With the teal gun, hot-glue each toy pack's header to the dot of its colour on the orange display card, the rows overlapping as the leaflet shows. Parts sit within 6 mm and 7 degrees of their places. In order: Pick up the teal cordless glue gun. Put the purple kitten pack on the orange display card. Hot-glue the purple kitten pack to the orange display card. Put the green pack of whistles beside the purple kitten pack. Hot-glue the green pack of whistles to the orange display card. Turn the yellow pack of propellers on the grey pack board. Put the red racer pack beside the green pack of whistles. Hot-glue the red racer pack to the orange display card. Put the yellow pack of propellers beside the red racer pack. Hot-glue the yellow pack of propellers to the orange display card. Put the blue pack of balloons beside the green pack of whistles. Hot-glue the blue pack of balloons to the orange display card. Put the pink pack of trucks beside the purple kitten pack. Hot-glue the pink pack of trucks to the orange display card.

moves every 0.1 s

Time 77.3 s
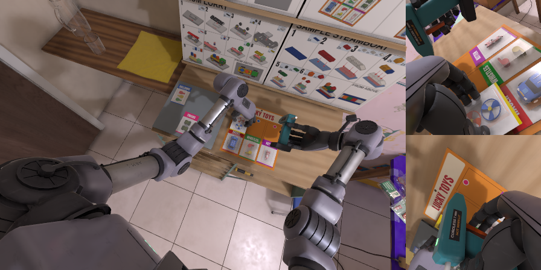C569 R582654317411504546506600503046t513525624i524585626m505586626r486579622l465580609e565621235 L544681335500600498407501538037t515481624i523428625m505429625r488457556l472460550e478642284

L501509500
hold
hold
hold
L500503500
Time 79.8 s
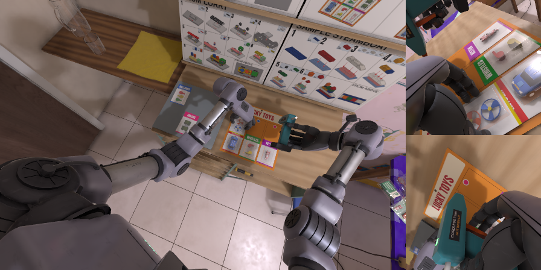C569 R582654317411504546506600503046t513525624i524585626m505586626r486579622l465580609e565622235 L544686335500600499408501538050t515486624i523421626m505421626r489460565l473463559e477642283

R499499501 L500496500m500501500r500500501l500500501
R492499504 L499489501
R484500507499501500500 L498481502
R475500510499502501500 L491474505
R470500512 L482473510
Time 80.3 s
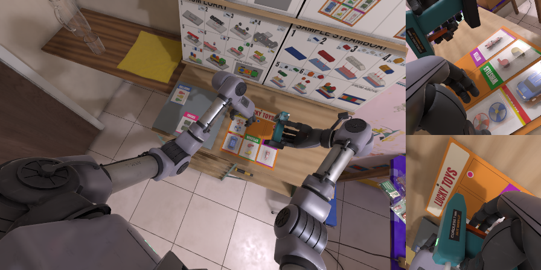C569 R575654320412504547506600502046t513525624i524585626m505586626r486579622l465580609e560624235 L542677336500600499408501538049t515485624i523421626m505421626r489460566l473463560e477642284

R469502513500501501500t502501500 L469481517500499500500
R471505513500501501500 L460490523
R477510509 L454496525
R485512506 L454498525500499500500
R494509503 L455498525
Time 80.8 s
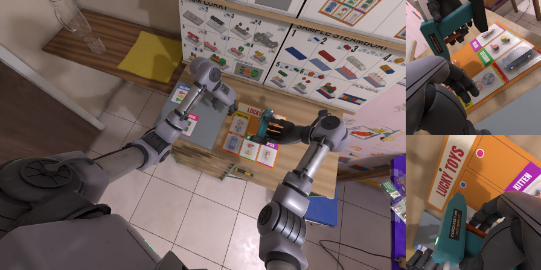C569 R563659325412503548505600502045t514525624i524585626m505586626r486579622l465580609e551628237 L521673348500600499407501537049t515485624i523421626m505421626r489460566l473463560e460644294

L454498525
R500499500499500500500 L453498526500499500500
L454499526
L454498525
L455498525500499500500
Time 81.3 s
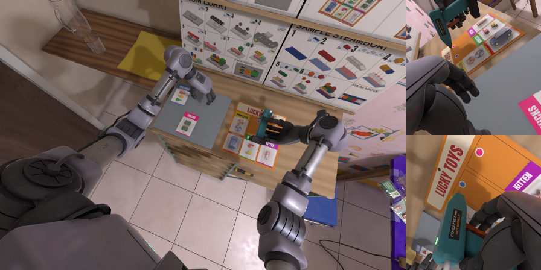C569 R563659325412504548505600501045t514525624i524585626m505586626r486579622l465580609e550628237 L497672361500600499407501536049t515485624i523421626m505421626r489460566l473463560e438640304

L454498525
L455498524
L460498522
L466499519500499500500
L473499515
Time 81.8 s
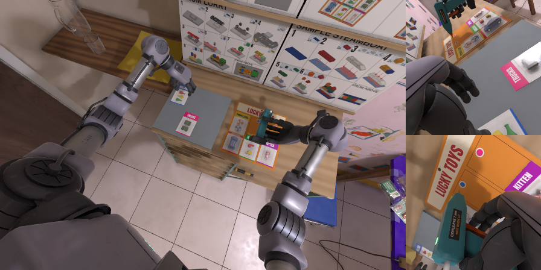C569 R563659325412504548505600501045t514525624i524585626m505586626r486579622l465580609e550628237 L477671372501600499406501534049t515485624i523421626m505421626r489460566l473463560e421631311

L478499512
L488499507
hold
L500500500
L500500500
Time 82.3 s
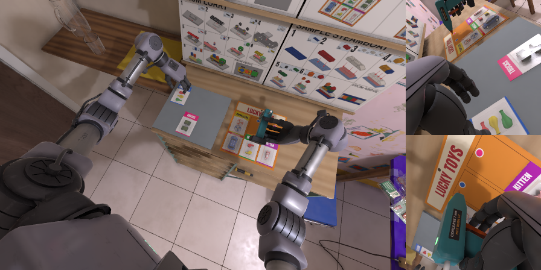C569 R563659325412504548505600501045t514525624i524585626m505586626r486579622l465580609e550628237 L472671374501600499406501534049t515485624i523421626m505421626r489460566l473463560e418628313

R500501501 L500502501t500501501i500499500m500498500
R500507500501500500500 L501512501501500501500t500502501i500498500m500497500
R500513499502499499500 L502523502501501501500t500502500
R499515497 L502526501
R499512498501499499500 L501523501
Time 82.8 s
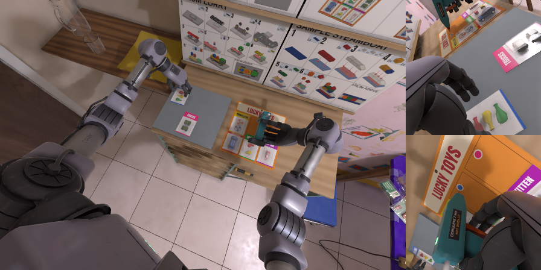C569 R563664324412503547506600504045t514525624i524585626m505586626r486579622l465580609e550628237 L473679375500600500406500535053t515488625i524419626m505419626r489460566l473463560e422630312

R500507500 L500518501
L500515501
L500508500
R500499500 L500503500
hold
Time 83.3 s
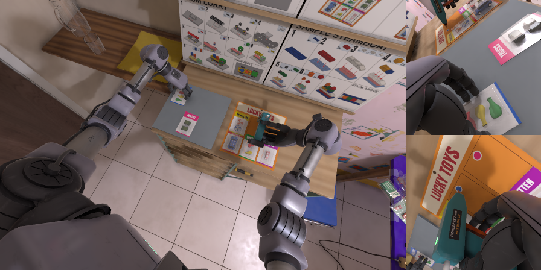C569 R563665324412504547506600504045t514525624i524585626m505586626r486579622l465580609e551629237 L473684375500600500406499535054t515488624i524419626m505419626r489460566l473463560e424632311

hold
Rt499502500 Lt500498500i500502500m500502500
Rt499507498i500495499m500496499 Lt500494500i500505500m500506500
Rt500511497i500492499m500495499
Rt501511497m500494499 Lt500495500i500505500m500506500
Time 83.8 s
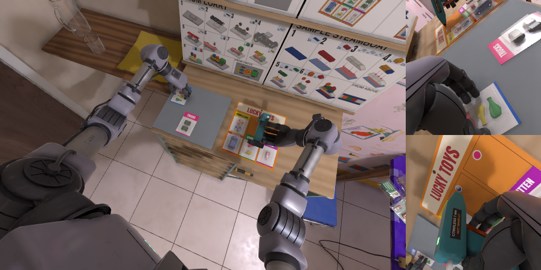C569 R563665324412504547506600504039t512530623i524583625m505585625r486579622l465580609e551629237 L473684375500600500406499535044t515483624i523423626m505424626r489460566l473463560e424632311

Rt502509498i500493500m500494499 Lt500496500i499506500m500506500
Rt502507499i500493500m500493500l500499500 Lt500496500i499506500m500506500
Ri500492500r500499500 Lt500501500i499506500m500501500
Lt500496499i500502499m500502499
Rt502508498m500494499l500499500 Lt501489498i500503499m500504498r500500498l500499498
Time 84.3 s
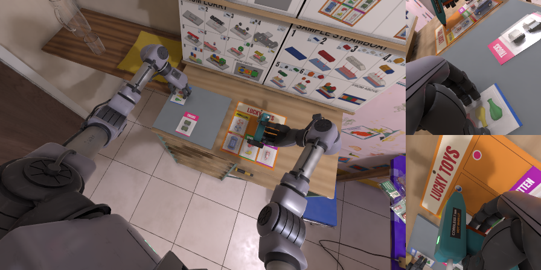C569 R563665324412504547506600504037t513530623i524581626m505584626r486578622l465579609e551629237 L473684375500600500406499535039t515482624i523428626m505428626r489460566l473463559e424632311

Lt502483497i500505499m500507498r500500497l500500497
Li500506499m500507498r500500497
Lt501485497i499508498m500508497r500500497l500500498
Lr500500497l500500498
Lm500508498r500500497l500500498
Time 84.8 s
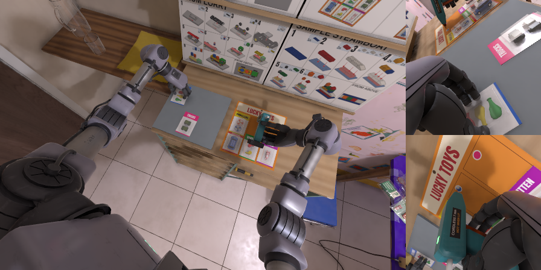C569 R563665324412504547506600504037t513530623i524581626m505584625r486578622l465578609e551629237 L473684375500600500406499535037t515481624i523428625m505429625r489460561l473462555e424632311

hold
R500500500t501506498i500495499m500496499 Lr500499497l500499498
Rt500502500i500498500m500499500
Rt500499500i500501500m500501500
Rr500501500l500501500 Lr500499498l500499498
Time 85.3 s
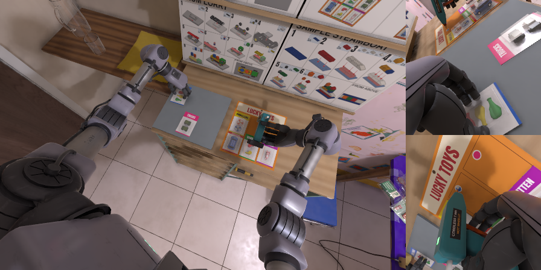C569 R563665324412504547506600504042t512528624i524585626m505587626r486578622l465578609e551629237 L473684375500600500406499535037t515481624i523428625m505428625r488459558l473462553e424632311

Rt501500500i500499500m500499500r500502500l500502500
Rt501500500i500499500m500499500
Ri500498500r500501500l500501500
Rm500498500r500499500l500499500 Lr500499499l500499499
Ri500497500l500498500
Rt503498501i500499500m500499500r500501500l500502500 L500498500
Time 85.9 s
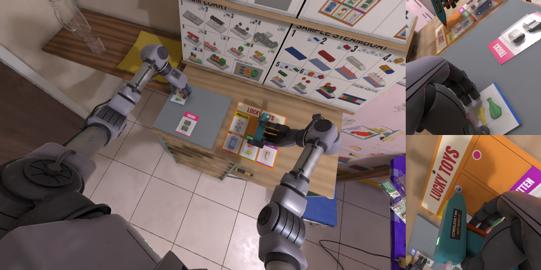C569 R563665324412504547506600504044t512527624i524586625m505588626r486579622l465579609e551629237 L473684375500600500406499535037t515481624i523428625m505428625r488457556l472460551e424632311

R500497500t503499500r500502500 L501489500
R501493500t502500500 L503479499
R505486499 L512473495
R512481496501501500500 L524474488
R526481490500503500500 L538483480
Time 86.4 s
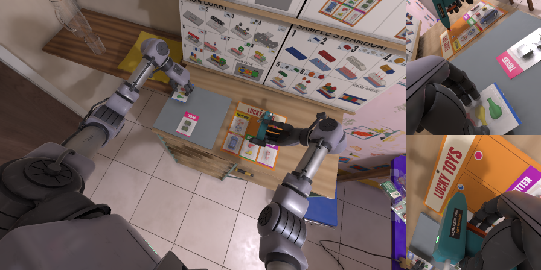C569 R565660324412504548506600504046t514527624i524587625m505588626r486581622l465581610e551629236 L478674373499600501406499535037t515481624i523428625m505428625r488457555l472460551e423632311

R539486484500504500500 L546494476
R549489480500505500500 L552499473
R552492479500505500500 L552499474500501500500
R548494480500505500500 L552499474
R542494483500505500500 L551500474
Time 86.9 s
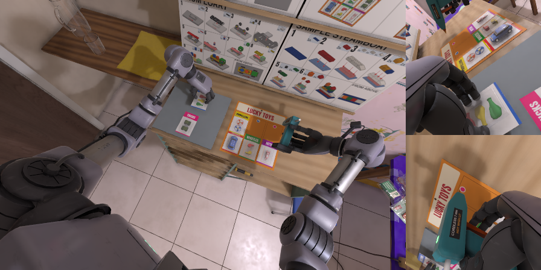C569 R588655315416504555507600504046t514527624i524587625m505588626r486581622l465581610e565626229 L502673360499600500407499536037t515481624i523428625m505428625r488457555l472460551e441640304

R534496487500504500500 L551500473
R527496490500503500500 L551500473499501500500
R515498494 L550500474
R505499498500501500500 L550499474
L549500474
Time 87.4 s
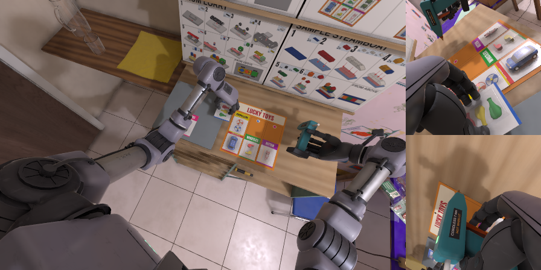C569 R599654310419504558507600504046t514527624i524587625m505588626r486581622l465581610e573623227 L528673346499600499407500537037t515481624i523428625m505428625r488457555l472460551e466643293

L550500474
L551500473501501500500
L551499474
L547501476
L541505479500500500500
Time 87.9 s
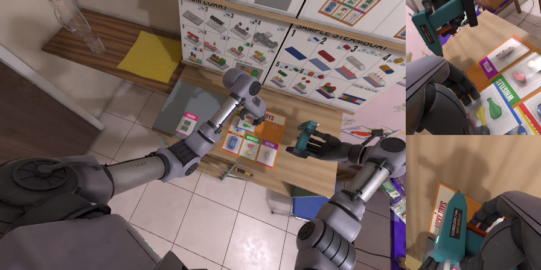C569 R599654310419504559507600503046t514527624i524587625m505588626r486581622l465581610e572623227 L554673333499600500407499538037t515481624i523428625m505428625r488457555l472460551e486637282

R500499501 L529513484
L517520491
L507521496
L503518499
L501511500
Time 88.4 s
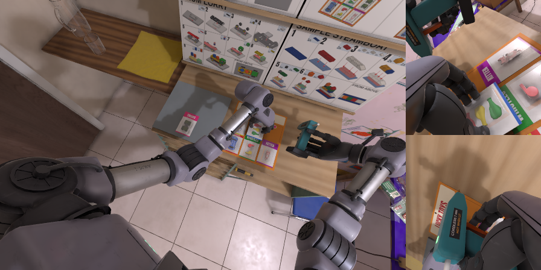C569 R599654310419504559507600503046t514527624i524587625m505588626r486581622l465581610e572623227 L563682328499600500407499538037t515481624i523428625m505428625r488457555l472460551e491635279

hold
hold
hold
L500503500
L500507500501501501500
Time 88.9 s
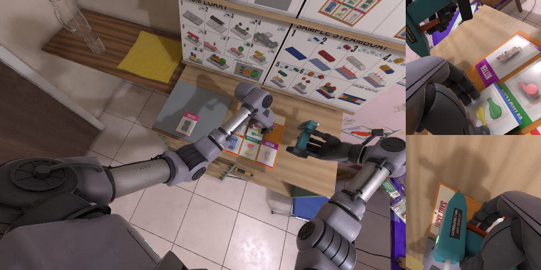C569 R599654310419504559507600503046t514527624i524587625m505588626r486581622l465581610e572623227 L563683328499600500407499537037t515481624i523428625m505428625r488457555l472460551e491635279

L500509500
L501507500
hold
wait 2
Lt501489498i500505499m500506498
Lt500496500i500502500m500502500
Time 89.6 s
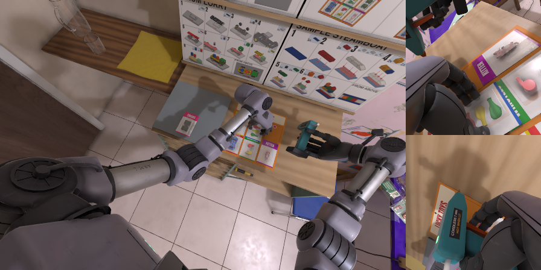C569 R599654310419504559507600503046t514527624i524587625m505588626r486581622l465581610e572623227 L563686328498600501408498538037t515481624i523428625m505429625r488457555l472460551e491635279

Lt500501500i500499500m500499500
hold
Li500499500m500499500
Lt500501500i500499500m500499500
Lt500503500i500497500m500497500
Lt500505500i501495500m500494500r500501503l500501502
Lt500503500r500503506l500501504
Lt501500500i500497500r500502507l500501504
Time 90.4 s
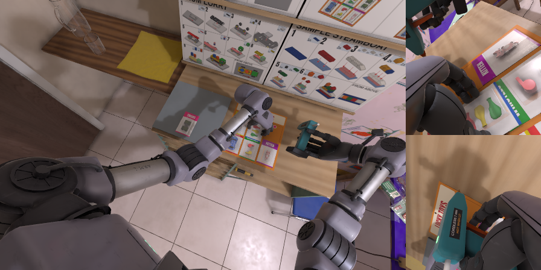C569 R599654310419504559507600503046t514527624i524587625m505588626r486581622l465581610e572623227 L563686328498600501408498538050t515487624i523422625m505421626r488459560l473461553e491635279

Lr500501506l500501505
L500499500t500499500r500500504l500501504
R499500501 Lr500500503l500501504
R492500503499499500500 L500498500
R484499507 L500496500
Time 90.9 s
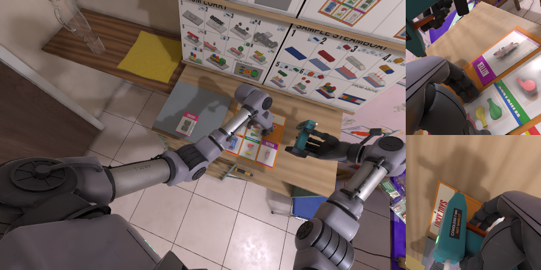C569 R597654311419504558507600503046t514527624i524587625m505588626r486581622l465581610e572623227 L563685328498600501408498538049t515486624i523421625m505421626r489459566l473462559e491635279

R476499511499498501500 L499488501
R471500512498498501500 L497478501
R470502512498498501500 L486472502
R472505512498498501500 L472473502
R478510509499498501500 L456483503499500500500
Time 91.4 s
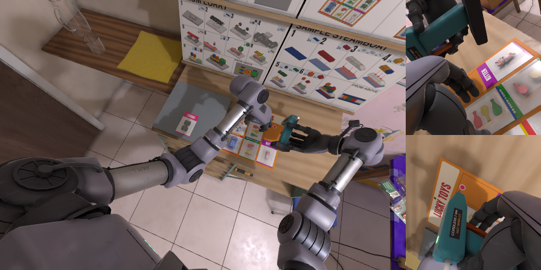C569 R583655317417505555506600500046t514527624i524587625m505588626r486581622l465581610e563627231 L555674328499600501408498538049t515486624i523421625m505421626r489459566l473462559e489637278

R486512506 L447493504
R493508503 L442498504
L441499504499500500500
L440499504
L441499504499501500500
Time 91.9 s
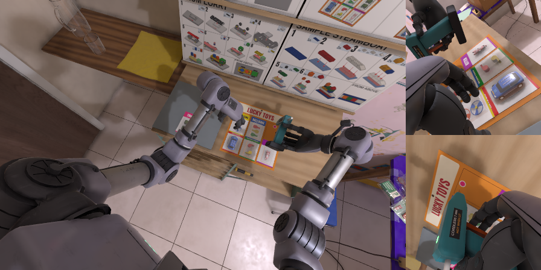C569 R580658318416504555505600500046t514527624i524587625m505588626r486581622l465581610e560628232 L526672330499600501408499538049t515486624i523421625m505421626r489459566l473462559e467649279

R500500500 L440499505
L441499505
L440499505499500500500
L442499504
L447499504
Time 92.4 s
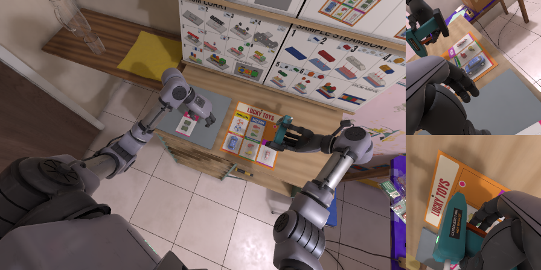C569 R580658318416504555506600500046t514527624i524587625m505588626r486581622l465581610e560628232 L499671332499600501408499539049t515486624i523421625m505421626r489459566l473462559e429650287

L454499504
L463499503499500499500
L472499502
L485499501
L495500501
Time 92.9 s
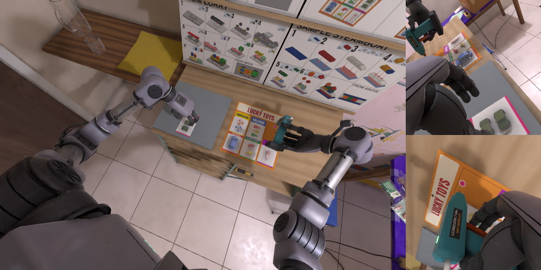C569 R580658318416504555505600500046t514527624i524587625m505588626r486581622l465581610e560628232 L481671333500600500408500539049t515486624i523421625m505421626r489459566l473462559e401636293

L500500500
hold
R500501500 L500502501t500502500i500498500m500499500
R499507500500499499500 L501512502500501500500i500497500m500498500
R499513499501499499500 L502522502
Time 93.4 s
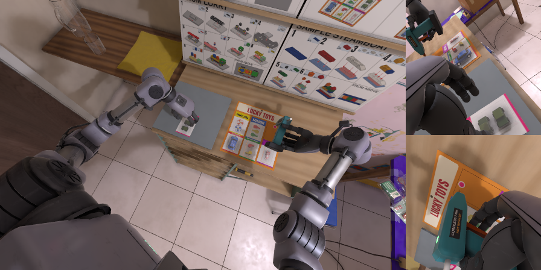C569 R580660318416505554506600501046t514527624i524587625m505588626r486581622l465581610e560628232 L482674334500600500408500540052t515487624i524419625m505419626r489459566l473462559e401637293

R499514499502500499500 L501525501500501500500i500499500
R499513499502500499500 L500523500
L500518500
R500502500 L500514501
L500508501
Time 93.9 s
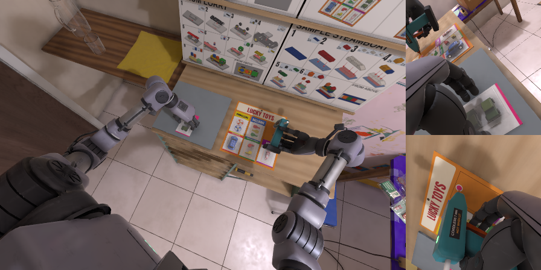C569 R580665318416505554507600503046t514527624i524587625m505588626r486581622l465581610e560629231 L482684334500600499408501540053t515487624i524419625m505419626r489459566l473462559e406642288

L500503500
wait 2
Rt501502500i500497500 Lt500498500i500502500m500502500
Rt501506499i500494500m500497499 Lt500495500i500505500m500505500
Rt502511497i499491500m500495499 Lm500506500
Lt500495500i500505500m500505500
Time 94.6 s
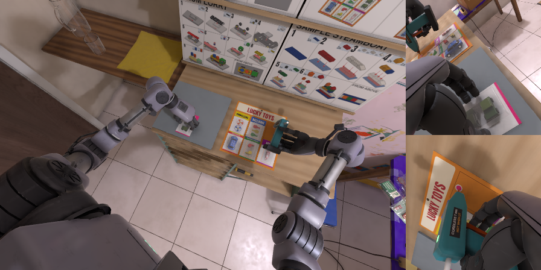C569 R580665317416505554507600503041t515530623i524585625m505587625r486581622l465581610e560629231 L482684334500600500408500540046t515484624i523423625m505423626r489459566l473462559e407643288

Rt501508498i499492500m500495500 Lt500496500i500505500m500506500
Rm500495500 Lt500496500i500505500m500506500
Ri499492500r500499500l500499500 Lt500501500i500505500m500501500
Rm500495499 Lt500499500i500501500m500502499
Lt501493499i500501500m500504499r500500499l500500499
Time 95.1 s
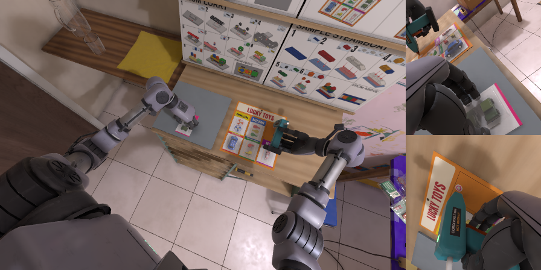C569 R580665317416505554507600503038t514532623i524584626m505586625r486580622l465581610e560629231 L482684334500600500408500540040t515483625i523428625m505428626r489459566l473462559e407643288

Rt501507498 Lt501486498i500503499m500506498r500500497l500500497
Lt501484497i500506499m500507498
Lr500500497l500500498
Lt501485497i499507498m500509497r500500497l500500498
Ll500500498
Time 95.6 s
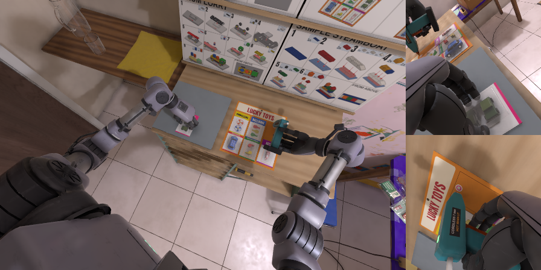C569 R580665318416505554507600503037t514532623i524583626m505586625r486580622l465581609e560629231 L482684334500600500408500540037t515480624i523428625m505428625r489459561l473462556e407643288

Li499507499r500500497l500500498
Rt501505499i500495500m500496500
Rt501502500i500498500m500499500 Lm500508498r500499497l500499498
Rt500499500i500501500m500501500
Rr500501500l500501500
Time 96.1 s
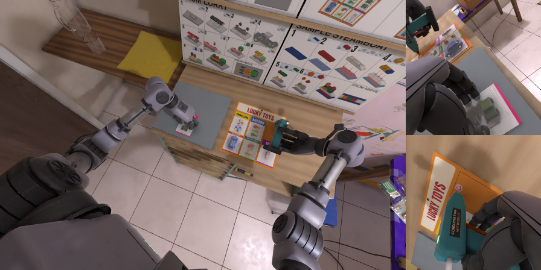C569 R580665318416505554507600503041t514530623i524586626m505588625r486580622l465581609e560629231 L482684334500600500408500540037t515480624i523428625m505428625r488459557l473461553e407643288

Ri500499500r500502500l500502500 Lr500499499l500499498
Rt501500500i500499500m500499500
Ri500498500r500501500l500499500
Rr500498500
Rt501501499i500497500l500498500
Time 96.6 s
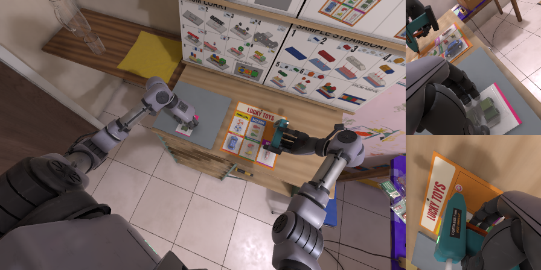C569 R580665318416505554507600503044t514529623i524588626m505589625r486582622l465581610e560629231 L482684334500600500408500540037t515480624i523428625m505428625r488458556l472460551e407643288

Rt502496501i500499500m500499500r500502500l499503500 L500499500
R500497500t502497501 L500493500
R501494500t501498501 L500487500
R504487499i500499500 L500481501
R510482497500501500500 L500479501
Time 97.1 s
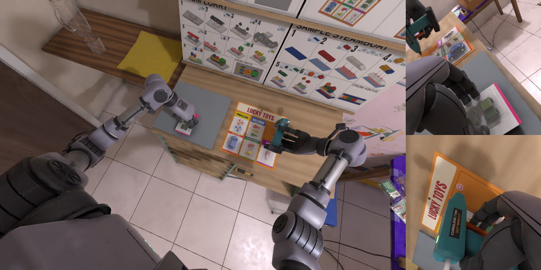C569 R580662317416505554507600503047t514527624i524588626m505590625r486583622l464584609e560629231 L482680334500600500408500540037t515480624i523428625m505428625r488458556l472460551e405641290

R520482492500504500500 L501480500
R530486487500505500500 L501483500
R539491483500506500500 L501490500
R545493482500507500500
R548494481500508501500
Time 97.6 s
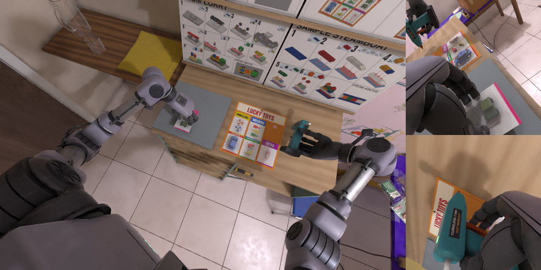C569 R596656311421505562508600502047t514527624i524589626m505590625r486583622l464584609e569627225 L482673334500600500408500540037t515480624i523428625m505428625r488458556l472460551e402638293

R546494482500508501500
R540495484500507500500
R533496487500506500500 L500500500
R527497489500505500500
R523497491500504500500
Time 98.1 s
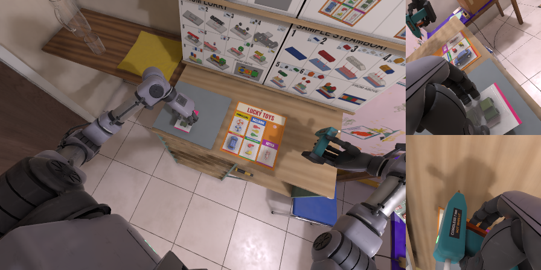C569 R616654303429504570507600502047t514527624i524589626m505590625r486583622l464584609e580621220 L482673334500600500408500540037t515480624i523428625m505428625r488458556l472460551e402638293

R513498495
hold
hold
hold
hold
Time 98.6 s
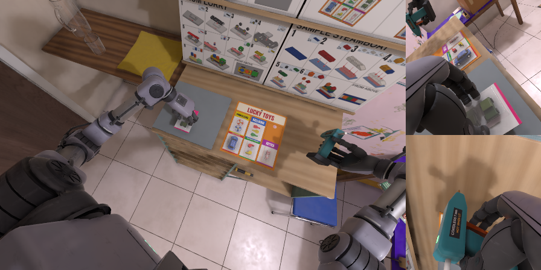C569 R619653302430504572507600502047t514527624i524589626m505590625r486583622l464584609e582619220 L482673334500600500408500540037t515480624i523428625m505428625r488458556l472460551e402638293

B505495500
B513487500
B523477500
R505497500 B532468499
B539461499
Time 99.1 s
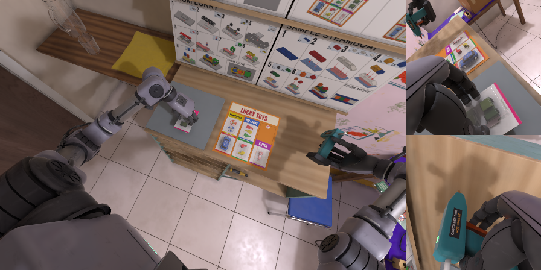C569 R619654302430504572507600502047t514527624i524589626m505590625r486583622l464584609e582619220 L482673334500600500408500540037t515480624i523428625m505428625r488458556l472460551e402638293

B544456499
B546454500
B546454500
B544456499
B541459499
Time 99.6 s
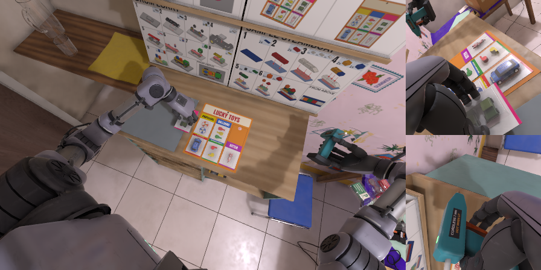C569 R619653302430504572507600502047t514527624i524589626m505590625r486583622l464584609e582619220 L482673334500600500408500540037t515480624i523428625m505428625r488458556l472460551e402638293

B535464500
B528471500
B519481500
B510491500
hold
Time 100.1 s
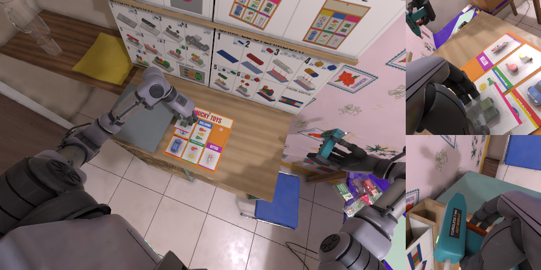C569 R620653302430504571508600502047t514527624i524589626m505590625r486583622l464584609e582619220 L482673334500600500408500540037t515480624i523428625m505428625r488458556l472460551e402638293

hold
hold
hold
hold
hold
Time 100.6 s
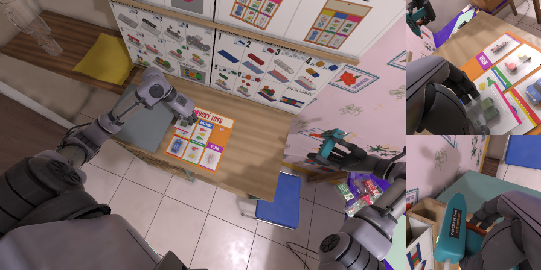C569 R619653302430504572507600502047t514527624i524589626m505590625r486583622l464584609e582619220 L482673334500600500408500540037t515480624i523428625m505428625r488458556l472460551e402638293

hold
L510500495
L522500490
L535500484
L542499481500499500500
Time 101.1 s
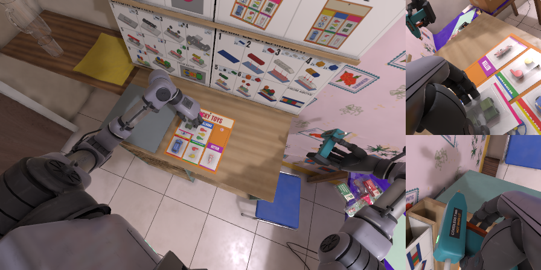C569 R619653302430504572507600502047t514527624i524589626m505590625r486583622l464584609e582619220 L487673332500600500408501540037t515480624i523428625m505428625r488458556l472460551e413645288

L548499479
L551500477499499501500
L550502477
L545504480
L532512486
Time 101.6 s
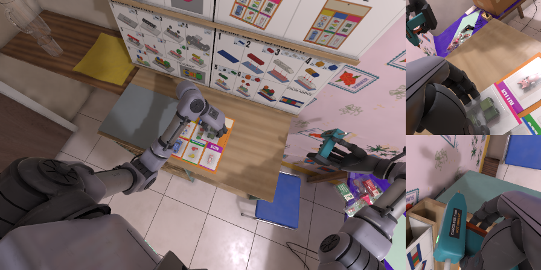C569 R619653302430504572507600502047t514527624i524589626m505590625r486583622l464584609e582619220 L514674320500600498408501539037t515480624i523428625m505428625r488458556l472460551e450655272

L518520491500499500500
L508522496
L503519499
L501511500
Lt500485497r500499499l500499500
